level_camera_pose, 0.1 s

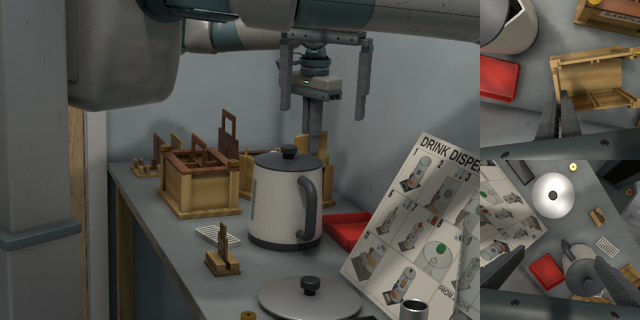R 154 288 1378, 0 100 0, -90 0 44, 128. L 173 450 1716, 1 100 0, -63 0 78, 5. Base. Camera 597, 1 27 96, 100 -3 0
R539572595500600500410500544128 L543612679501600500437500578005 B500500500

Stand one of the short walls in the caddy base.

L543619679501600500437500578000
